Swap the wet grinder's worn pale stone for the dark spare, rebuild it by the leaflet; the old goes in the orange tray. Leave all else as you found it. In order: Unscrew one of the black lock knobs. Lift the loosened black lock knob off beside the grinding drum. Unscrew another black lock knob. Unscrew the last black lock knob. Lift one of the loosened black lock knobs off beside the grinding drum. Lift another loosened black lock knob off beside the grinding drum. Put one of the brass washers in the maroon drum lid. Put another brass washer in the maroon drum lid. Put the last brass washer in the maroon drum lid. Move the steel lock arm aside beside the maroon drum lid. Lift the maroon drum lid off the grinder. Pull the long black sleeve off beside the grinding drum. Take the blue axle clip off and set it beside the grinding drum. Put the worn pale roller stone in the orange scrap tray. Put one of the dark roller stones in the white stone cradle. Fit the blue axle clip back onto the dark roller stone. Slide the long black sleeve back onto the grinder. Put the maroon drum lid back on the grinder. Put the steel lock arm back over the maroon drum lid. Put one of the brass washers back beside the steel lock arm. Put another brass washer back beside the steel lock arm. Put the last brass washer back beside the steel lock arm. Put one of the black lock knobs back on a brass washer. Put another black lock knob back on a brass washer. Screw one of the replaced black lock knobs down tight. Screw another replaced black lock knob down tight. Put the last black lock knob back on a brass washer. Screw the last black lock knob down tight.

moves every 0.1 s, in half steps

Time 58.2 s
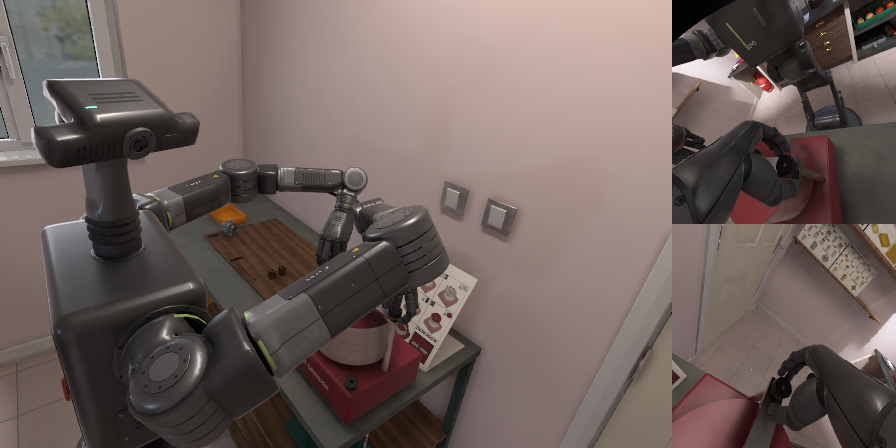C525 R543631420500600500561500421041t515519624i523574625m506574625r490540566l478539559e529561365 L504631470500600500536500593041t515481624i524425626m507425625r490460566l478461560e441583481

hold
Rt500503500i500497500m500497500 Lt500497500i500504500m500503500
Rt500505500i500495500m500495500 Lt500495500i500506500m500505500
Rm500495500 Lt500495500
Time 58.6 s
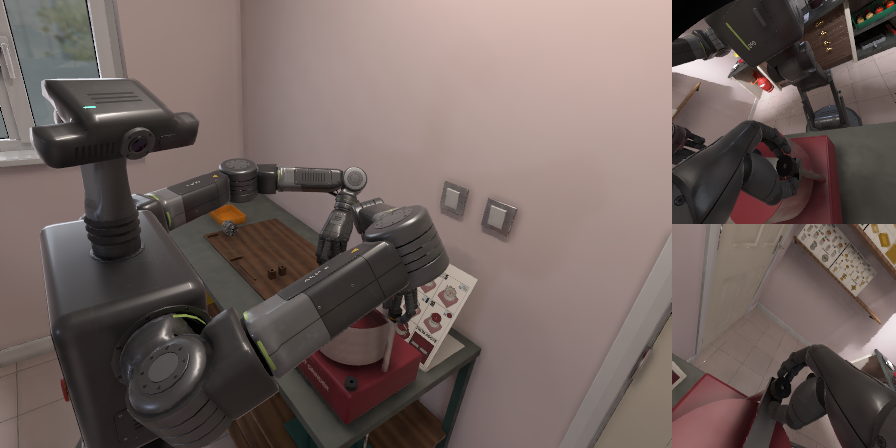C525 R543631420500600500561500421034t515522624i523571625m506571625r490540566l478539559e529561365 L504631470500600500536500593034t515478624i524429626m507429625r490460566l478461560e441583481

Rt500504500i500495500m500495500 Lt500495500i500506500m500505500
Rt500504500i500495500m500495500 L499498497t500496500i500506500m500505500
Rt500504500i500495500m500497500 Lt500496500i500506500m500505500
Rt500504500i501500500m500500499 L499498497t500501500m499500500
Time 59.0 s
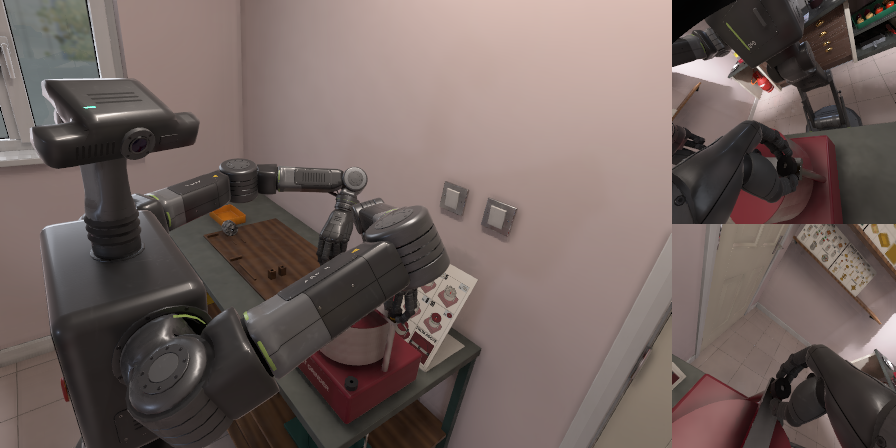C525 R543631420500600500561500421027t515525625i524568626m507568626r490540566l478539559e529561365 L504631470500600500536500593026t515475625i524435626m506433626r490460566l478461560e441583481

Rt500503499i500497499m500497499 Lt500492498i499504498m500503498r500500499l501500499
Rt500511497i499493498m499493498r500500498l501500499 Lt501483495i499508497m500507497r500500497l501500497
Rt501519494i498488497m499488496r500500497l501500497 Lt501480494i498509497m500509497
Rt502521493i498487496m499487495 Lr500500497
Rt502521493i498487496r500500497 Li498510497m499510497r500500497l500500498
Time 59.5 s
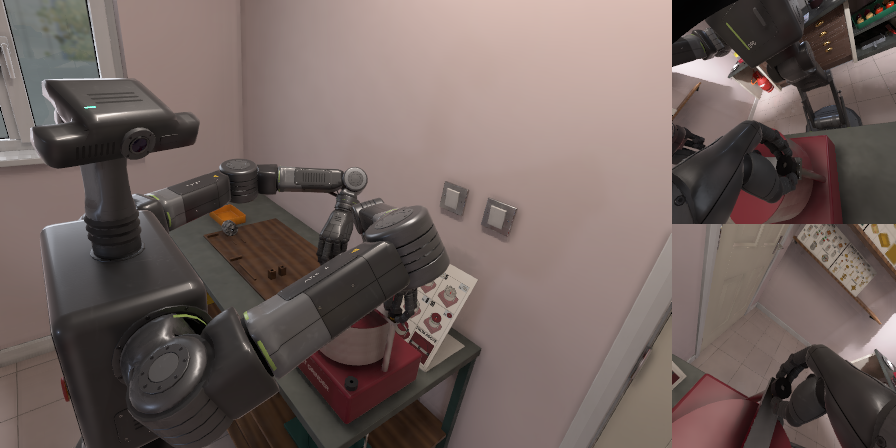C525 R543631420500600500561500421024t515527624i524567625m506567625r490540564l479539557e529561365 L504631470500600500536500593024t516473624i524435625m507433625r490460563l479461557e441583481

Rr500500497l501501498 Lt501481495l501500498
Rl501501498 Li499511497r500500497l501500498
Rr500500497l500501498 Lt501480494r500500497l500499498
R496496498500492500500 L499498497500492500500l500500498
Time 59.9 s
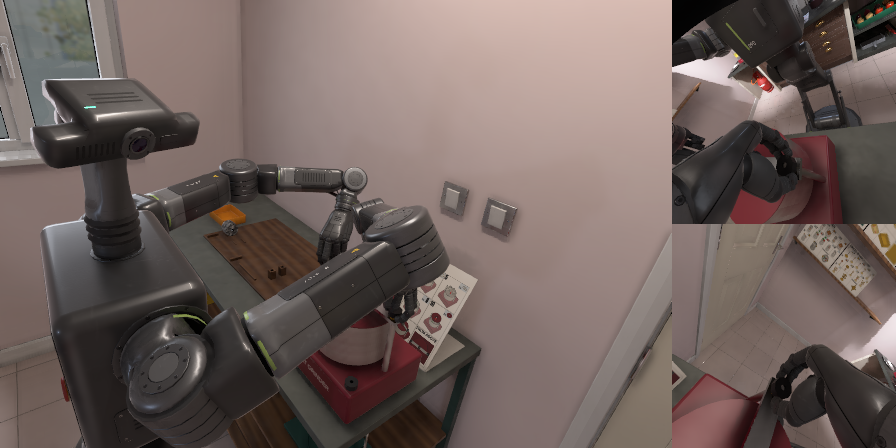C525 R543631420500600500561500421024t515528624i523567625m506566625r490540561l479540555e529561365 L504631470500600500536500593023t515473624i524436625m506433625r490460560l479460555e441583481

R498496499500454500500r500501497l500500498 L499498497500454500500t501479493m500510496r500499497l500500498e463496522
R498498499500412500500e516476450 L499498497500412500500t502479493l500499498
R498496499502392501500r500501498l500501498 L498498499500392500500i498511496l500499498
R498496499502390501500e526482420 L498498499498390499500
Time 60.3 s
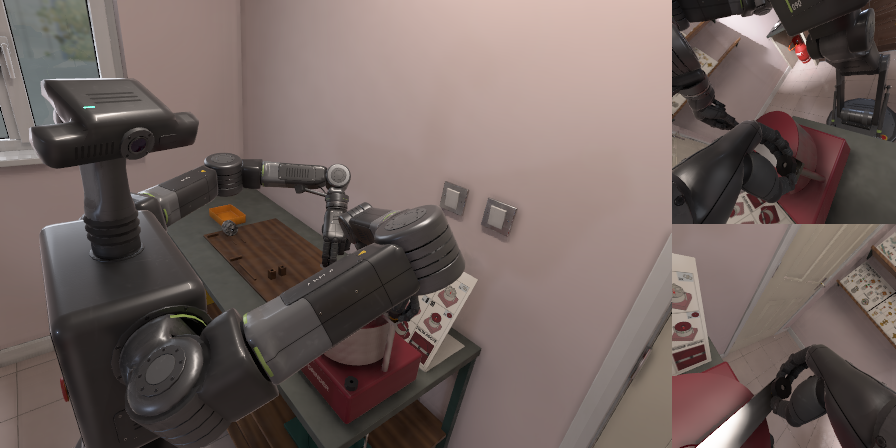C525 R543631420500600500593500464024t515528624i523567625m505566625r490541558l479540553e532557355 L504631470500600501482499598023t514472624i525436625m506433625r490459557l479459552e428582488

R498498499500390500500t501520494r499501498 L498498499499390497500m500511496r499499499l500499499
R498498499500392500500e528504406 L498498499501390498500e410470519
R498498499502406501500 L498498499499404497500e435454506
R498498499502416501500 L498498499499416497500i497511497r500498499
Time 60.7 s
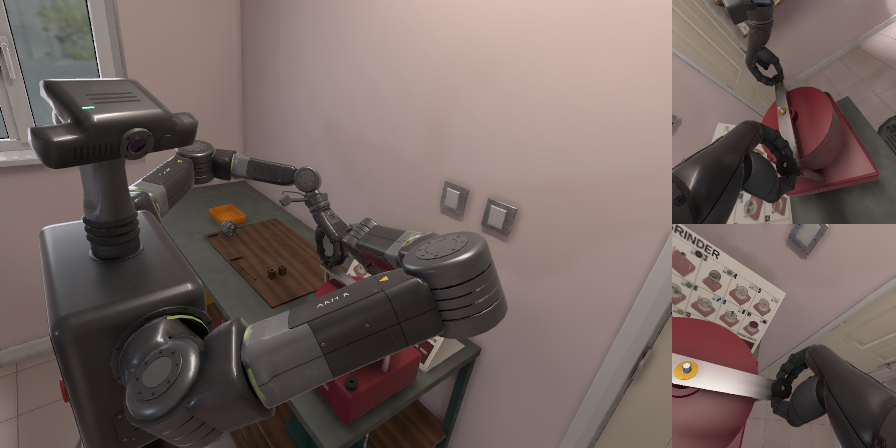C525 R543631420500600499594500534024t515528624i523567625m505566625r490542556l478541552e538557336 L504631470500600501422499563023t514472624i525436625m506433625r490459556l478458551e409576493

R497498501502424501500 L498498499500424500500e474442489
R497498501502430501500 L497498501500428500500
R497498501500434500500e507516455 L497498501498432499500
R496498500500432500500 L497498501498432499500t503482495i498510497m500509497e511462485
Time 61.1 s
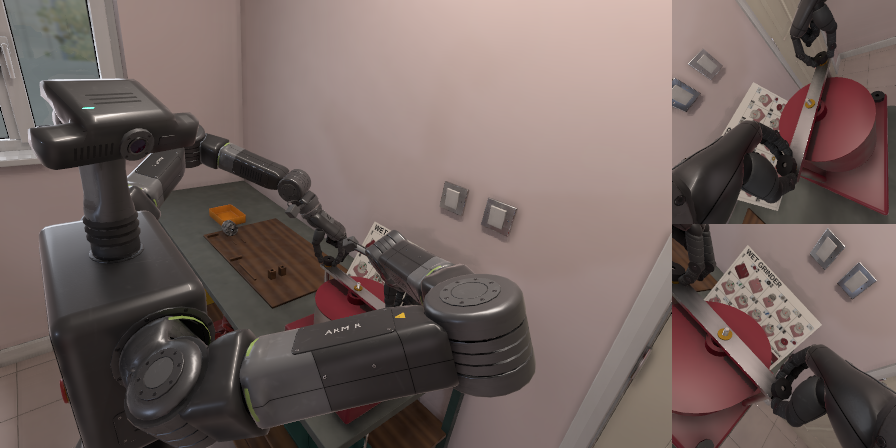C525 R543631420500600500556501583024t515527624i523566625m505565625r490542556l478541552e541562324 L504631470500600500400500505023t515472624i524436625m506433625r490457556l478458551e406563490

R496498500500432500500t502522493i499488497m501490497r500501499l500501499 L497498501500432500500e517494496
R496498500502432501500 L497498501500430500500e523518503
R495498502502430501500e515552485 L497498501500430500500e532522502
R496498500500428500500 L497498501500430500500t503479493i498512496m499511496
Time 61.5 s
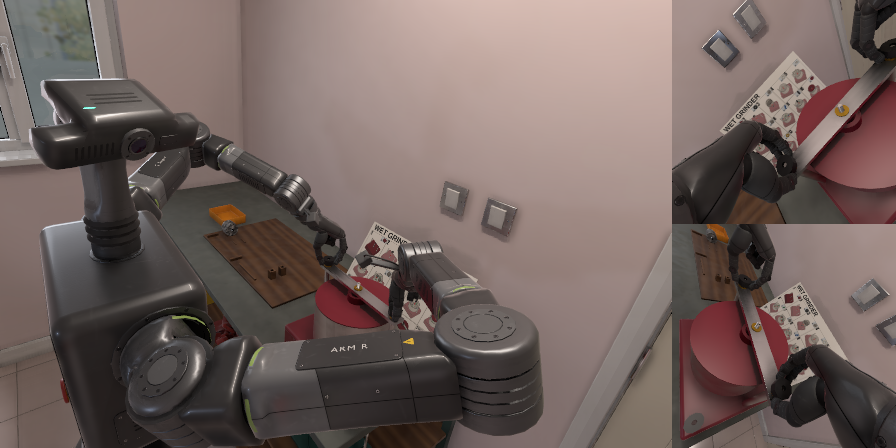C525 R543631420499600500515500599024t514527624i523566625m507566625r490543556l478542551e543569319 L504631470500600500408500461023t515473624i524435625m507433625r490457556l478458551e410565489

R496498500500426500500 L497498501500426500500
R496498500500424500500 L496498500500424500500
R494498500500416500500 L496498500500416500500e571482469
R493498501500402500500t503522493 L496498500500402500500
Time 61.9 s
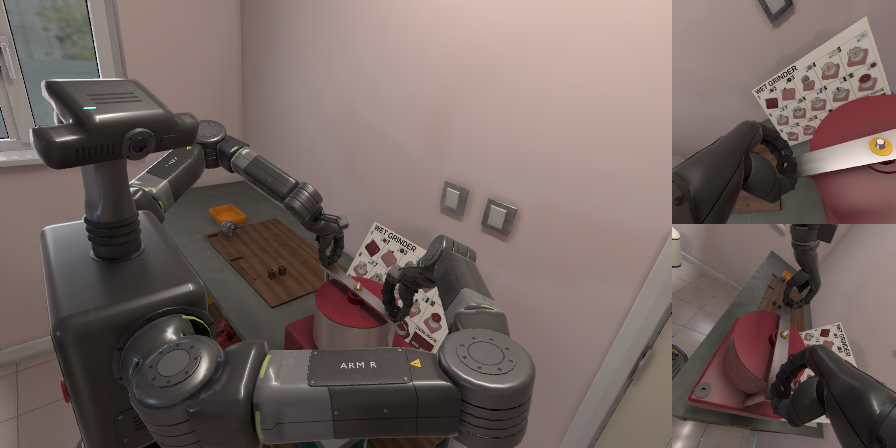C525 R544631420500600500452500588024t514527624i524566625m507565625r490543555l478542551e545580324 L504631470501600500450500413023t515472624i524436625m506434625r490457556l478458551e423562485

R494498500500394500500e498528590 L496498500500394500500e589490452
R494498500500392500500m499490496 L496498500500392500500e584492448
R494498500501390498500 L496498500500392500500
R494498500501390498500m499491496 L494500500499394502500t503480494i498511497m500509497e569510453
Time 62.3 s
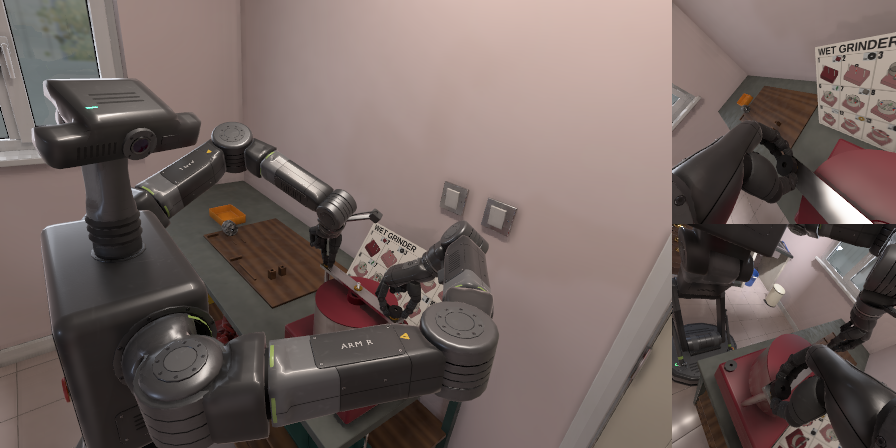C525 R544631420500600501403499525024t516526624i523566625m506565625r490543555l478542551e543585345 L505631470501600500530500405023t515473624i524436625m506434625r490457556l478458551e441561474

R494498500498420499500t500511498i499495499m500496499 L494498500500422500500t501490498i499505499m500505499e547496459
R494498500498460499500t499500500i501500500m501501500 L494498498500462500500t499500500i500499500m500499500
R494498498t498499500i500501500m501502500 Lt500501500
Rt499499500i500502500m500503500 Lt500501500i500499500m500498500
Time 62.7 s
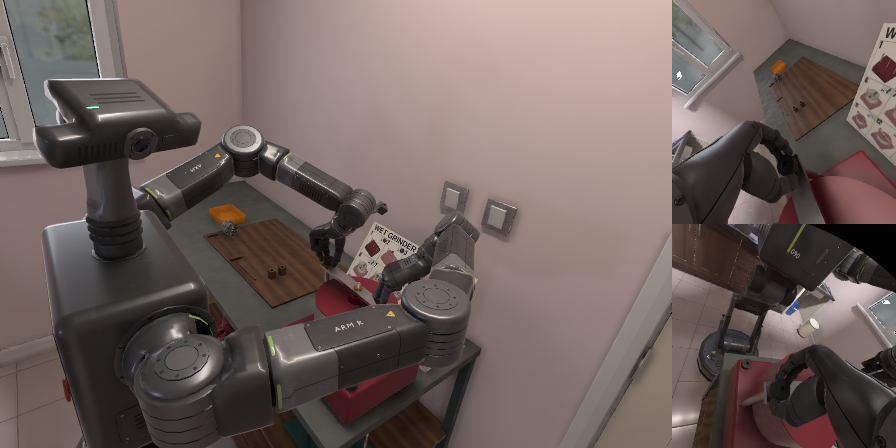C525 R543631420499600501401499488026t517524625i524566626m506565625r490543555l478542551e540585356 L504631470500600500562500421025t516474624i525434626m506433625r490457556l478458551e447561469

R498498499497528497500t499499499i500503500m500503500 L497500501500530500500t500502500i500499500m500498500
R498498499496574498500t500498499i500504500m500504500e521494433 L497500501500574500500t499503500i499497500m500496500
R499498497498604499500t499496500i500506500m500506500r500499502l500499501 L497496501501602498500t499506500i499493500m500495500r500501502l500500502
R498496495500612500500t500496500i500504500r500498506l501497503 L496496498501610498500t499505500i499494500r500502506l500501504e427480541
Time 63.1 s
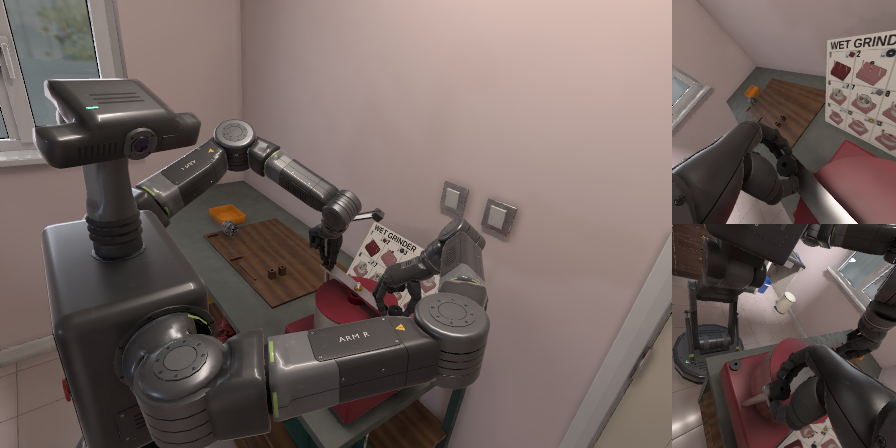C525 R543631420500600499406500534034t515521624i524571626m507570625r490542556l478542551e544584343 L504631470500600500520500402033t515478624i524430626m506429625r490457556l478458551e440558474

R497496497503610499500t500499500r500499505l501498506 L497496497500610500500t499503500m501498500r500501505l501503505
R498498499501608498500r500499507l501499504e504472406 L498498499500608500500t499500500r500503505l501502505e416502546
R499498502500600500500t500501500l500500502e495452429 L499498502501600498500t500499500r500502504l500500503
R499496502502588501500r500499504l500500502 L497496503501586498500l500500503
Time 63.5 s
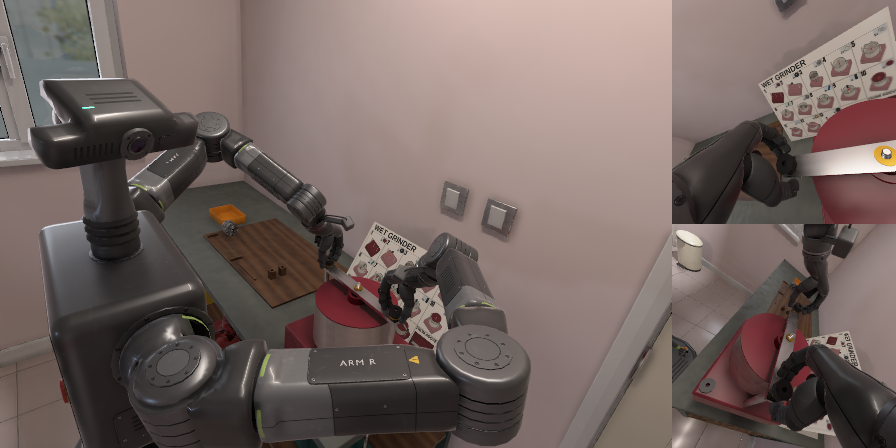C525 R543631420500600499458501591038t515520624i524573626m506573625r490541563l478540556e545578324 L504631470500600500445500417039t515480624i524427626m506427625r490460563l479461557e423557483

R498498499503580499500r500500502e486442466 L497496501498580499500r500500502
R498498499503574499500r500500502 L498498499498576499500
R498496499500570500500l500500502 L498496499499572497500r500499501e449522520
R496496498500570500500e485452511 L499496502499570497500r500499501
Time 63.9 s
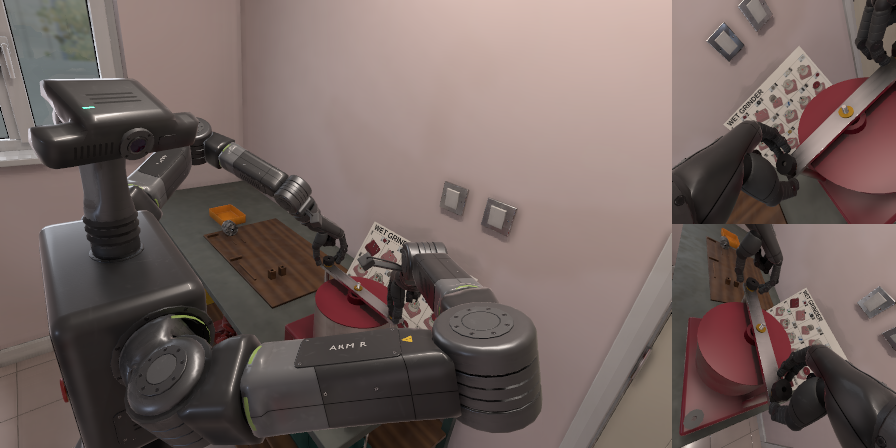C525 R543631420500600500514500599038t515520624i524573626m506573625r490540566l478540558e542565320 L504631470500600500408500461038t515480624i524427626m507427625r490460565l478461559e410562489

R496498498500570500500e493476517 L499498502501568498500
R498498499500570500500e504506523 L500498500501568498500r500500501
R500498500500572500500l501499501e506516533 L501496498500572500500e488556519
R501498498500576500500 L500498500500574500500e500584522
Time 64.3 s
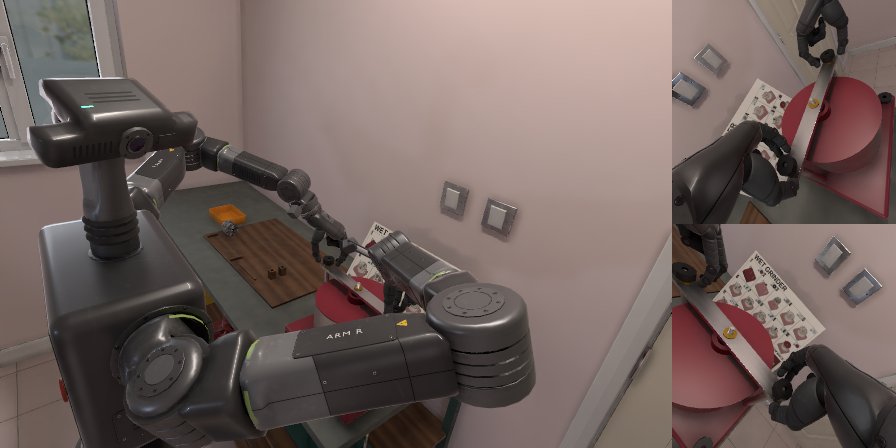C525 R543631420499600500562500578038t515520624i524573626m506573625r490540566l478539559e542564324 L504631470500600500401500513038t515480624i524427626m507427625r490460566l478461559e405570492

R498496499500578500500 L497498501500576500500e513588516
R497496501498580499500 L496498500500582500500e531588508
R498498499498588499500 L496500498500590500500e552578500
R499498497498602499500i500498500m500499500 L500500500501600498500i500501500
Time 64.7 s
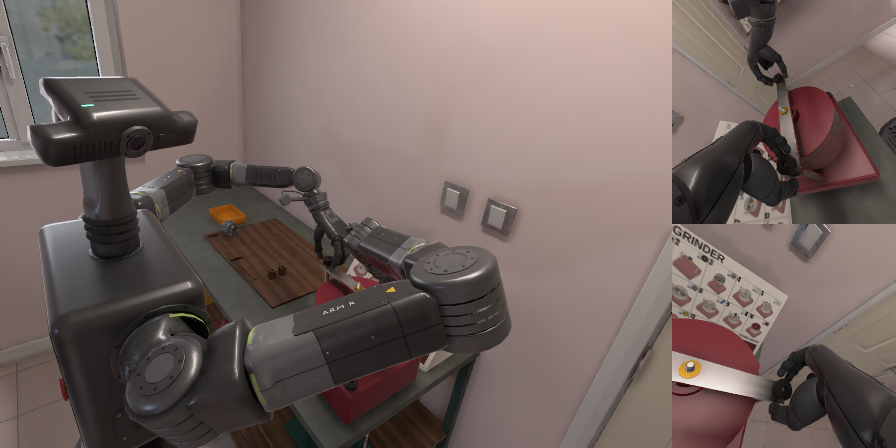C525 R543631420500600501596500528038t515520624i524573626m506573625r490540566l479539560e539560339 L504631470500600500426500568038t515480624i524427626m507427625r490460566l478461559e412588494

R499500497497610501500t500504500i500494500m500495500 L501500498500608500500t500495500i500506500m500505500
R499496497500612500500e471508596 L502494496500612500500
R497500497500612500500t500504500i500494500m500495500 L500496494502612501500i500506500m500505500
R497498497497610501500t500504500i500494500m500500499 L500496496503612499500t500496500i500506500m499500500e606484446
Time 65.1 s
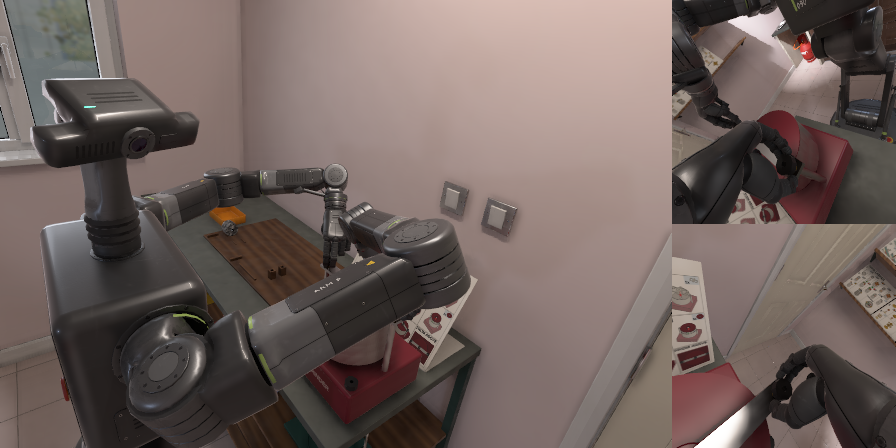C525 R543631420500600501585500448030t515524624i524568626m507569626r490540566l479539560e533562358 L504631470501600499499501600029t515475624i524432626m507431625r490460566l478461559e432591487

R495498496497582501500i500499500m500501500 L499496497502582501500t500496500i500506500m500499500
R494498498499536502500t500504500 L499494497504536502500t500500499i500502500m500501500
Rt500504500 Lt500491498i499506498m500506499r500500499
Rt500504500 Lt501485496i498509497m500509497r500500497l501500497
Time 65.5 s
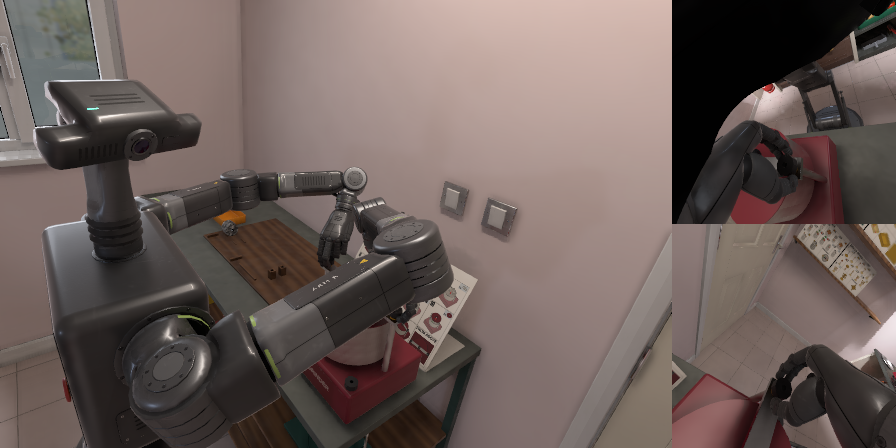C525 R543631420500600500561500420027t515527624i524568626m507570626r490540566l479539560e531565364 L504631470500600499536501593027t515475624i524434626m506433625r490460566l478461559e442590481

R497498497500470500500t500504499i499494499m500497499r500500499e503486488 L498496499502470501500t501490498i499506498m500504498
R499498497500426500500t501511497i498489497m499493498r500500497l500500498 L498496499502426501500t502488498i499507498m500504499r500500497
R497498497500398500500t501519493i498485495m499489496l501500497 L496496498501398498500t502486497i499508498m500505499r500500497l501500498
R497498497500390500500t501521493i498486496r500500497e526482422 L496496498501390498500t503485496i499510497m499507498r500500497l501500498e397504546
